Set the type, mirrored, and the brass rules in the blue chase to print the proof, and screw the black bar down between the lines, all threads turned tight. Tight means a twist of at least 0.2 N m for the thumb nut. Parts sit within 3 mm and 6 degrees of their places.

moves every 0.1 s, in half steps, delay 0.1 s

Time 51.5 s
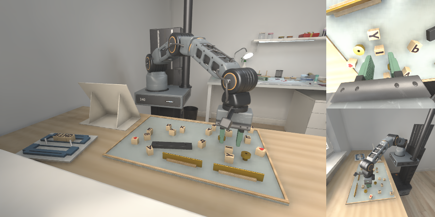C519 R554571364500600501409500541037e522493436

R498500501498498501500
hold
R501500502500500500500
R500502500
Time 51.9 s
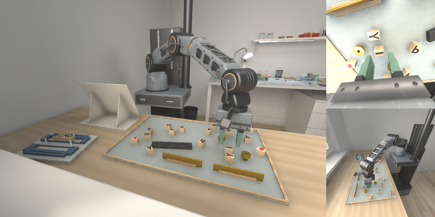C519 R554571364500600500408500540037e522492436

R500516500
R500530500
R500528500502500499500
R500516500502500499463
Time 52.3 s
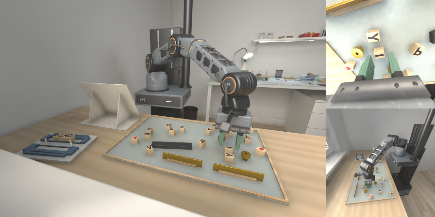C519 R554576364500600501408499540037e522495435

hold
R500502500
hold
hold
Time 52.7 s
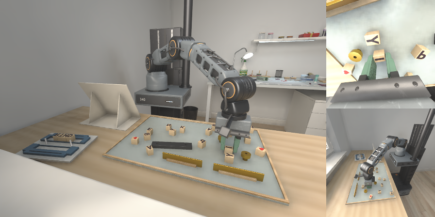C519 R554577364500600501408500540023e522496435

hold
R500496500
R500476500
R496454501500498500500
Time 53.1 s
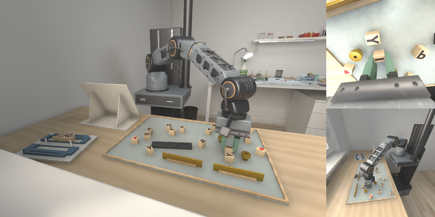C519 R554576364500600502408500540023e522496435

R472438503500492500500
R443436506500484500500
R409458511500476500500
R384484514500470500500
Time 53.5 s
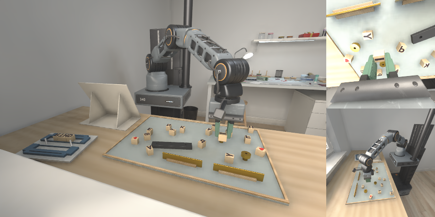C519 R543563365501600501404500529023e515481438

R375498514500466500500
R373498515498464501500
R373500515500460503500
R376500516501458502500
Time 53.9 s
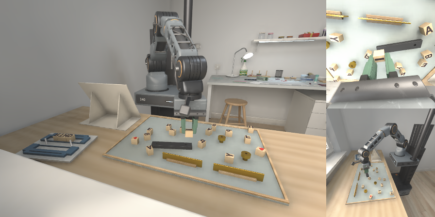C519 R515562369501600500400501501023e502470441

R376500516501456502500
R376500516500454500500
R375500514500454500500
R375500514501452502500
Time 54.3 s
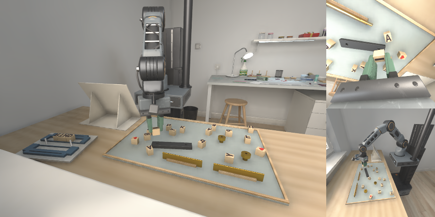C519 R487563372501600501405501467023e489466443

R373498515500450503500
R375498514498450501500
R375500514500452500500
R376502516501452502500
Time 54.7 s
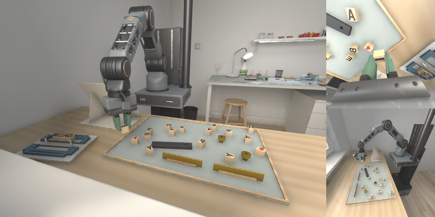C519 R459562376501600501424501435023e476466445

R377500514500454503500
R376500516500454500500
R376500516500456500500
R376500516500460503500
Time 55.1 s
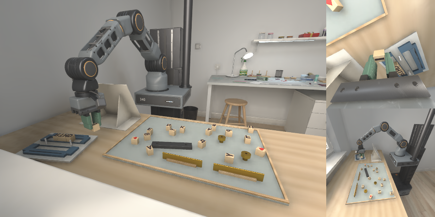C519 R432562379501600501451501413023e463471446

R376500513500462503500
R382500514500466500500
R393502513500472500500
R405506512498478501500
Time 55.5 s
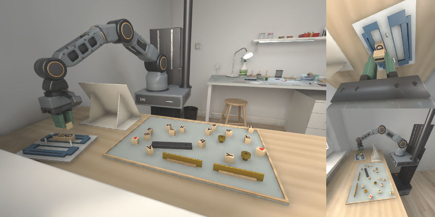C519 R406562383501600500476501403023e450480447

R424516508500484503500
R445524505501488502500
R470530502500492500500
R490528500
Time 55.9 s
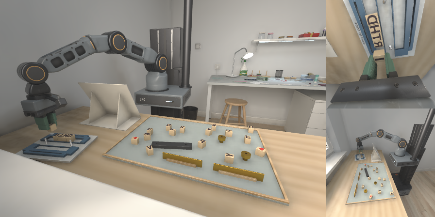C519 R393567384501600500485501401023e443491446

R498516501
hold
R500500500
hold
R502502499
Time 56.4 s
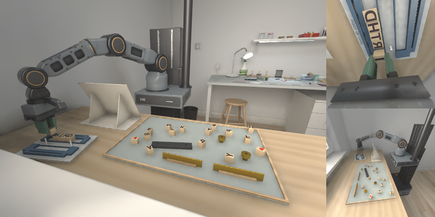C519 R393570384501600500485500401023e443492446

R503516500501498502500
R504530499
R504528499
R501516502
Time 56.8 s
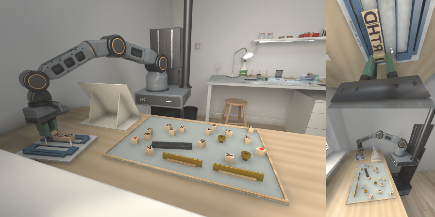C519 R393573384500600501486501401023e443493446

R501510502
R500508500
R500506500
hold
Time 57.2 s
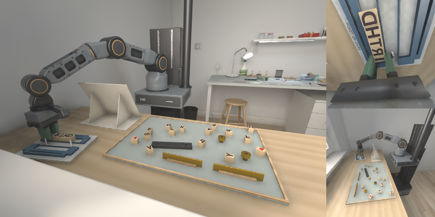C519 R393576384500600501486501401023e443495445

hold
R500500500500500500510
R500500500500500500505
hold
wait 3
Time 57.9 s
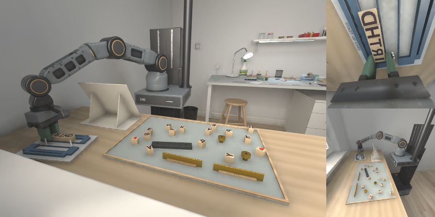C519 R393576384500600500486500401028e443495445

hold
hold
R500488500
R500468500
R518454497500496500510
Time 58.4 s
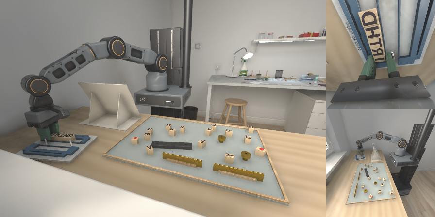C519 R393574384500600500486500401028e443493446

R547448491502494499500
R579458483502490499500
R601480479500486500500
R614496477500484500500
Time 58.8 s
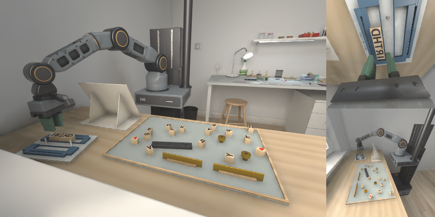C519 R406565382500600501492501400035e452480445

R616500476500484500500
R616500476500482500500
R616500476499480498500
R616500476500478497500
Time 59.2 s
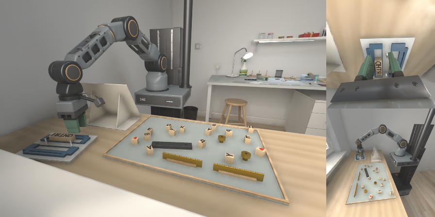C519 R432565376499600501506501400038e464473443

R616498476502478499500
R618500476500478500500
R617500477499480498500
R614500477499482498500
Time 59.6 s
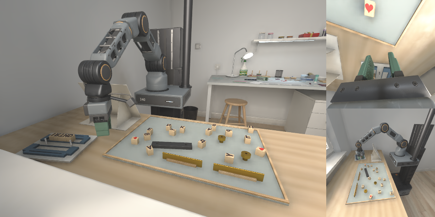C519 R458565371500600501522501403038e477471441

R611500477500482500500
R604502477502484499500
R594504479500488497500
R576510485499492498500
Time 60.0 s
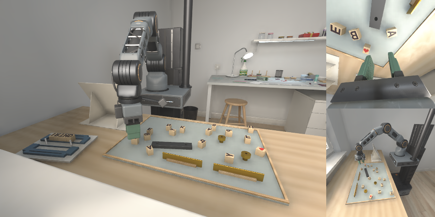C519 R481565366500600501535501406038e487473438

R559518490500494500500
R539524492500496500500
R516526496
R504522499499498498500
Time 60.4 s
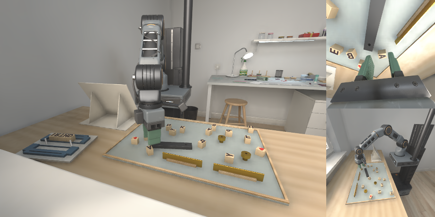C519 R493569363500600501538501408038e492477436

hold
hold
hold
R499512498500502500500
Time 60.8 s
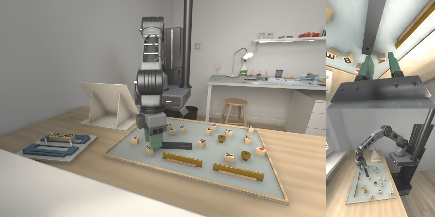C519 R493571363500600500539500408038e492477436

R499526498501504502500
R498524501
R500514500500500500462
hold
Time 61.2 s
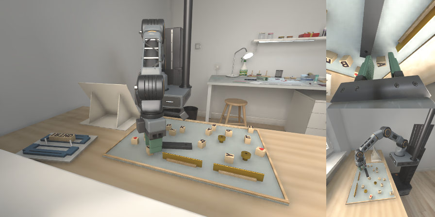C519 R493575363500600501537501407038e492480434

hold
hold
hold
hold
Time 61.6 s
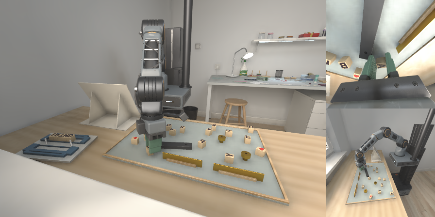C519 R493576363500600501537501407023e492480434

R500496500
R500478500
R496458501
R477442506500504500500
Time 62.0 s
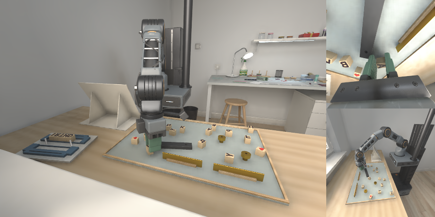C519 R493572363500600501537501407023e491477436

R454436511500510500500
R422456519500516500500
R397482525500522500500
R385496526502524499500
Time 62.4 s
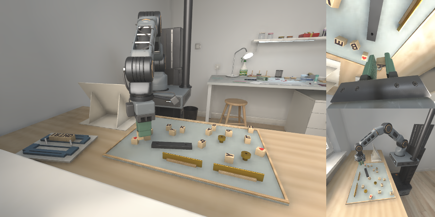C519 R480562366500600500529500404023e484470440

R384498527500526500500
R384500527500528500500
R387500527501528502500
R387500527501526502500
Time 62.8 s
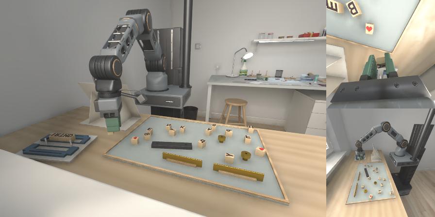C519 R454561373501600501508501400023e472469443

R393500525498524501500
R400502522498520501500
R414506520501516502500
R434518515501512502500
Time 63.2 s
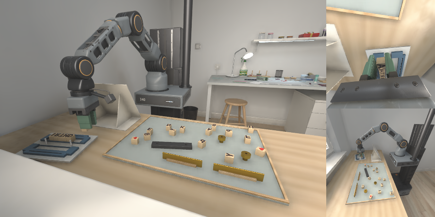C519 R431562378501600500491500400023e462472445

R454526511500508500500
R475528506500504500500
R491524501
R500516500
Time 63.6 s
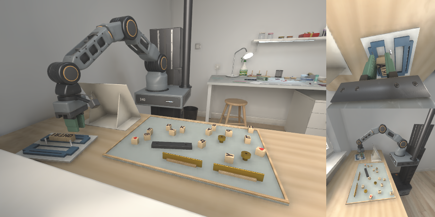C519 R423566380501600501486501401023e458475445

hold
R500500500
hold
R500502500
R497516500500502500500
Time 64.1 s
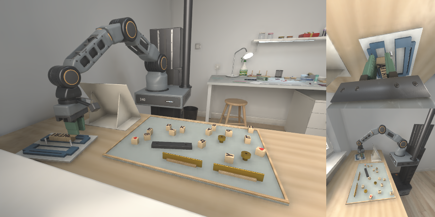C519 R422569380501600501486501401023e458476444

R497530500
R497526500
R500514503
R500510503
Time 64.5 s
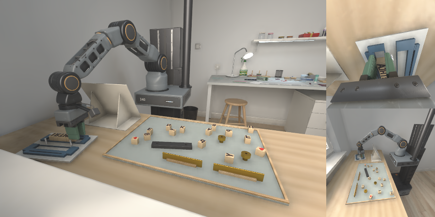C519 R422574380501600501485501401023e457479443

R500510500
hold
R500502500
hold
hold
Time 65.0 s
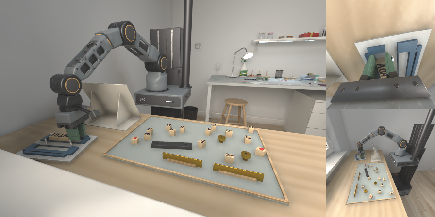C519 R422575380500600501485501401023e457480443

R500500500500500500510
R500500500500500500505
hold
hold
R500496500
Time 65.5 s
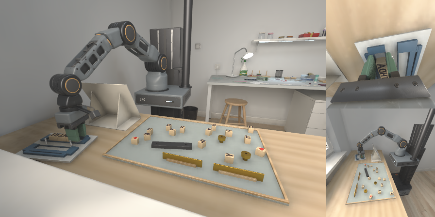C519 R422575380500600501485501401028e457480443

R502478499500502500500
R508458501500508500506
R538452502500520500500
R572458500500532500500
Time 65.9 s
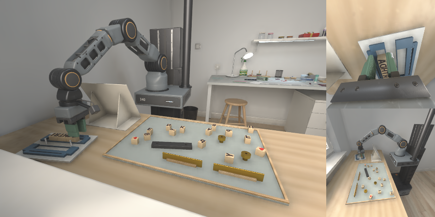C519 R425568380500600500478501403034e459474445

R599476500500544500500
R613492503500556500500
R620498502500564500500
R621500504500566500500
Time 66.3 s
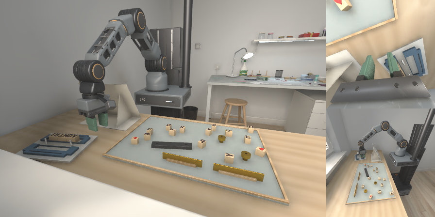C519 R449564381500600500441500419034e471466446

R618500504500564497500
R614500501500560497500
R604502501500552500500
R590506502500542500500
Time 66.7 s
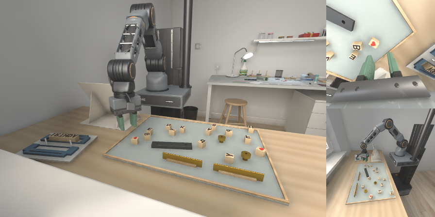C519 R472565381500600501414500449034e480463447

R570514501499530498500
R550522501500520497500
R530528501502512499500
R512526499500506500500
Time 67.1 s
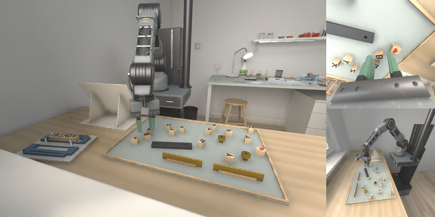C519 R486569381500600501405500469034e488464445

R501516502
R498504501
hold
hold
R500516500
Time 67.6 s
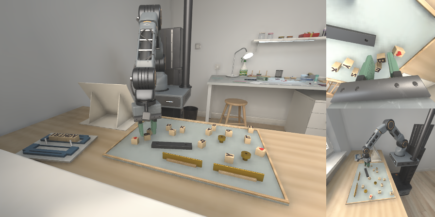C519 R486571381500600501405500470034e488465444

R500532500500502500500
R500530500
R500516500500500500466
hold
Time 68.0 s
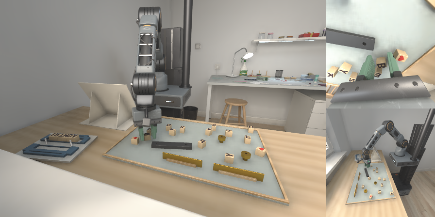C519 R486576381500600501404500471034e488468442

hold
hold
hold
hold
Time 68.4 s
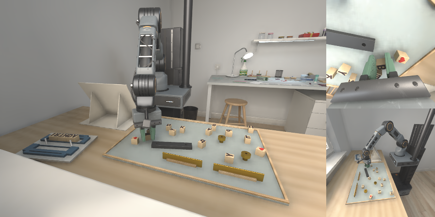C519 R486577381500600501404500470023e488468442

R500496500
R500478500
R496458501500502500500
R477442502500512500500
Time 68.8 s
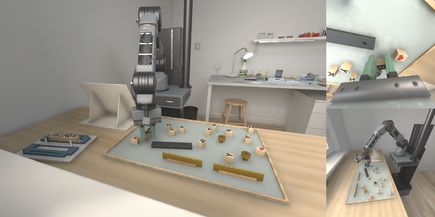C519 R486572381500600501404500471023e488465444

R454438501500526500500
R421456503502542499500
R395482504500554500500
R382496504500564500500
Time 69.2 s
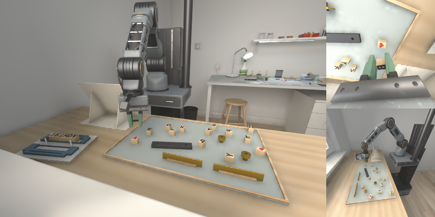C519 R470563382501600501400501500023e481461448

R379498503501570502500
R382500504501574502500
R384500503498578501500
R382500504498582501500
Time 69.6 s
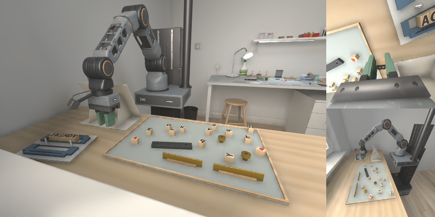C519 R443562383501600500416500555023e469465448

R382500504500582500500
R381500502500580500500
R382500504501576502500
R386500503500570503500
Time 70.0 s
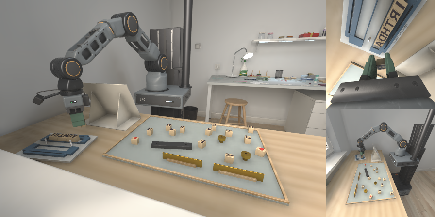C519 R417562384501600501463500593023e456473448

R391502502498562501500
R402504504500552500500
R414506503501540502500
R434516501500530503500
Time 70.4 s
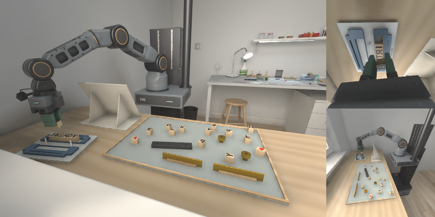C519 R395563385501600501503499600023e445486447

R452526502498522501500
R476530500500512500500
R492526499
R499514498
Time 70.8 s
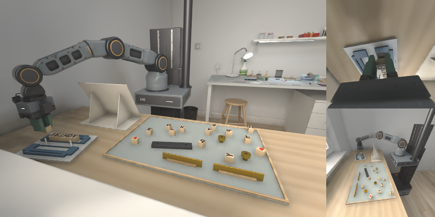C519 R388569385501600501514499599023e441496446

R500504500
hold
hold
R503516500
R504532499499500498500
